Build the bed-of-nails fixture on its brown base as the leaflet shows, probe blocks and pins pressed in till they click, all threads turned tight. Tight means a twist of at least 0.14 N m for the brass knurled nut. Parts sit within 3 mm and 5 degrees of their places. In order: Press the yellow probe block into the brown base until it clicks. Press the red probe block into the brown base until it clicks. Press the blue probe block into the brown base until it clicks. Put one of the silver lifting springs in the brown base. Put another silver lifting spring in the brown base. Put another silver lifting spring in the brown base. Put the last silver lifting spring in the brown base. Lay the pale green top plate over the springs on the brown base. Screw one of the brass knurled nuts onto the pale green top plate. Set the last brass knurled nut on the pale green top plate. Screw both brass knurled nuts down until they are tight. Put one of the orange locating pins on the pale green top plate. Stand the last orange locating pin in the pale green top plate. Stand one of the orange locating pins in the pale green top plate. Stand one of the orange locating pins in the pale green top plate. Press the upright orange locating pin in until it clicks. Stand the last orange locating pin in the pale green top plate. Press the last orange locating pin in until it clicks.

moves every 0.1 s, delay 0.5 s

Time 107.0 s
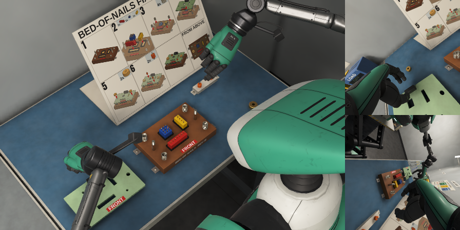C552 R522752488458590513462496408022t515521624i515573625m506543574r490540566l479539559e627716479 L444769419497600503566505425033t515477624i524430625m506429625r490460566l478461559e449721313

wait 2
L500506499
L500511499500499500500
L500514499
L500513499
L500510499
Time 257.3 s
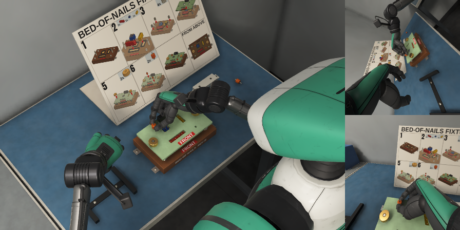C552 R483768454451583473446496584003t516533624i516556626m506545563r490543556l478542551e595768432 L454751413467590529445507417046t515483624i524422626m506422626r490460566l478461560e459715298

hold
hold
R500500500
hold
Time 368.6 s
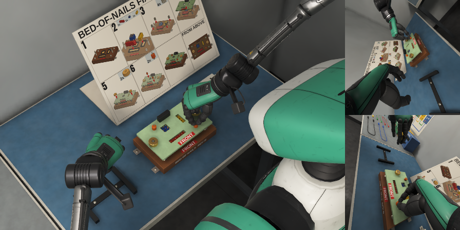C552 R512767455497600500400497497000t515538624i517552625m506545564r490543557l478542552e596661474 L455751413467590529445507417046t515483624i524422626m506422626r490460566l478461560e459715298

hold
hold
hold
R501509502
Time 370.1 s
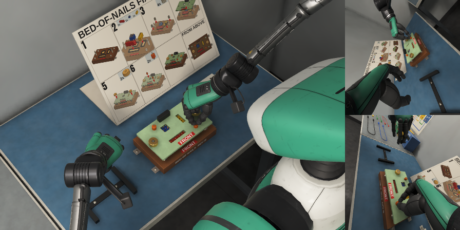C552 R512767456497600500400497498000t515539624i517552625m506545563r490543556l478542551e597661474 L454751414467590529445507417046t515483624i524422626m506422626r490460566l478461560e459715298

Rt500502499i500498499
Rt500499500i500501500
Rt500499500i500501500
Rt500498500i500502500
Rt500498500i500502500
Rt500494500i499507500m500500502r500499501l500499501
Rt500490500i498512500r500500503
Rt501486500i499517500m500499507r500499504l500499504
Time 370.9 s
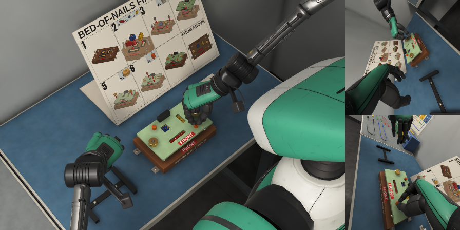C552 R512767456497600500400497498000t515536624i517554625m506545563r490543556l478542551e597662474 L454751414467590529445507417046t515483624i524422626m506422626r490460566l478461560e459715298

Rt500483500i499518500m500499504r500497505l501499503
Rt500488500i500513500m500498505r500498506l501499506
Ri500507500m500500505
Rm500500505r500500502l501499504
Ri500501500r500500502l500500502
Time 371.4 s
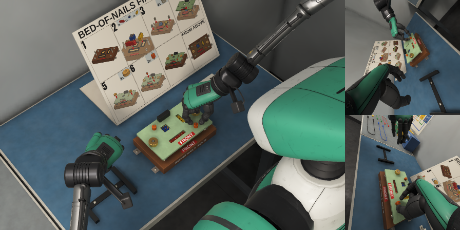C552 R512767456497600500400497498014t515526624i515566625m506544566r490543559l478541552e597662474 L454751414467590529445507417046t515483624i524422626m506422626r490460566l478461560e459715298

Rl500500501
hold
hold
hold
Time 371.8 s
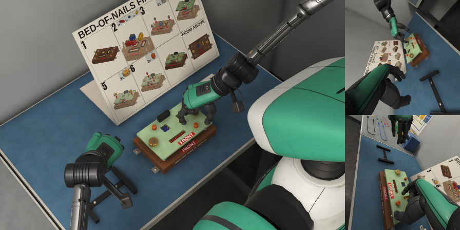C552 R512767456497600500400497498031t515515624i515579625m506543573r490541565l479539558e597662474 L454751414467590529445507417046t515483624i524422626m506422626r490460566l478461560e459715298

R500499500
R500497500
R500494500e504498499
R500490500e506495497
R500485500e505489493
R500479500501498501500e503480487
R500475503503496501500e502473482
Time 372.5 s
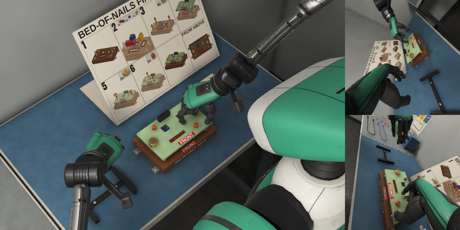C552 R512766456497600500400497498032t515514624i515579625m506543574r490540566l479539559e597661474 L454751414467590529445507417046t515483624i524422626m506422626r490460566l478461560e459715298

R504476513506493502500e502470477
R508479522510491503500e503471475
R508485521509492503500e504480481
R505491514506495502500
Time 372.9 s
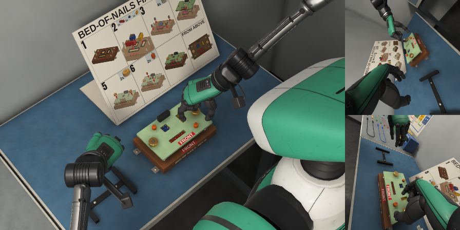C552 R512760456496600500400496497032t515514624i515579625m506543574r490540566l479539559e599657471 L454751414467590529445507417046t515483624i524422626m506422626r490460566l478461560e459715298

R503494511504496502500
R503494511504496501500e503495494
R504494510504496500500e504495495
R505494510504497500500e505497496
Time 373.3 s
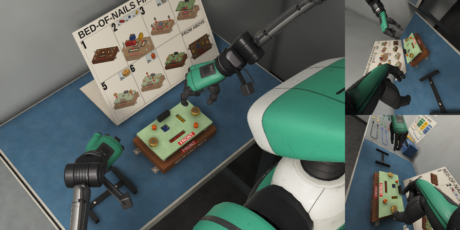C552 R514751463492599511401494485032t515514624i515579625m506543574r490540566l479539559e601646462 L454751413467590529445507417046t515483624i524422626m506422626r490460566l478461560e459715298

R506489516507495502500e510497496
R509484525510491503500e516497494
R511481530512489504500e519498494
R512483530512489504500
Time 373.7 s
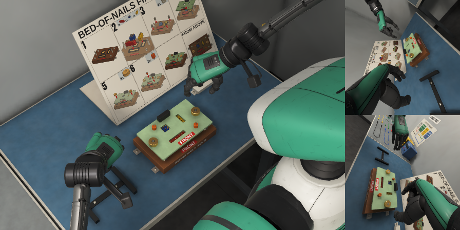C552 R515749468489598516402493479032t515514624i515579625m506543574r490540566l479539559e603644460 L454751414467590529445507417046t515483624i524422626m506422626r490460566l478461560e459715298

R509484525510490503500
R507488519508493502500
R504493512505496501500
hold
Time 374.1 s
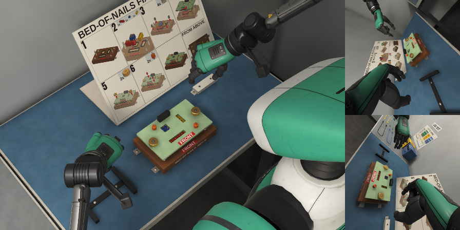C552 R519743478483595527406493467032t515514624i515579625m506543574r490540566l479539559e609643458 L454751414467590529445507417046t515483624i524422626m506422626r490460566l478461560e459715298

hold
hold
hold
hold
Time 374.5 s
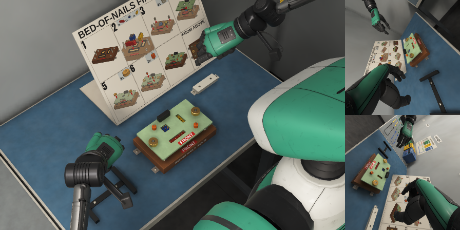C552 R522738487476590536411494456032t515514624i515579625m506543574r490540566l479539559e615643457 L454751414467590529445507417046t515483624i524422626m506422626r490460566l478461560e459715298

hold
hold
hold
hold
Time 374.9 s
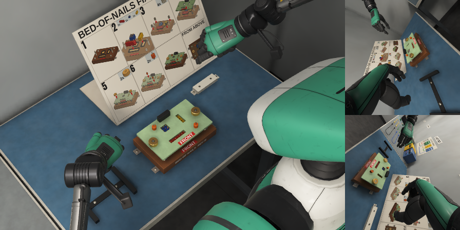C552 R522737487476590536411494456032t515514624i515579625m506543574r490540566l479539559e614643457 L454751414467590529445507417046t515483624i524422626m506422626r490460566l478461560e459715298

hold
R500499500
hold
hold
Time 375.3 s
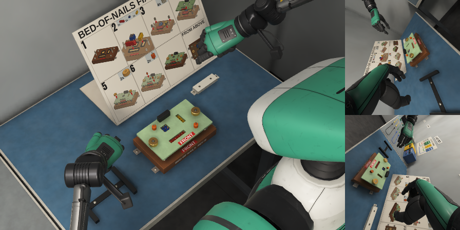C552 R522738487476590536411494456032t515514624i515579625m506543574r490540566l479539559e614643457 L454751414467590529445507417046t515483624i524422626m506422626r490460566l478461560e459715298

done
